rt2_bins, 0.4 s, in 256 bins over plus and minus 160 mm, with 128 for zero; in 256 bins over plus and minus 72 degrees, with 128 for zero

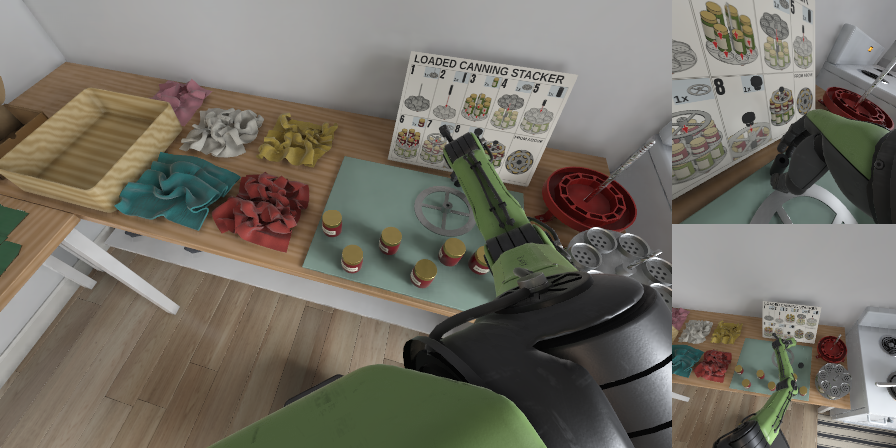R 497 -608 46, 27 -4 -96, -16 -99 0, 33, tips 15 23 124, 23 70 125, 6 71 125, -10 40 66. Base. Head -25 57. Camera 113 -30 710, 49 -23 -84, -42 -91 0

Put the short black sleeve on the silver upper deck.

0 128 128 128 128 128 128 193 128 131 128 128 124 128 128 124 128 128 128 128 128 128 128 128 128
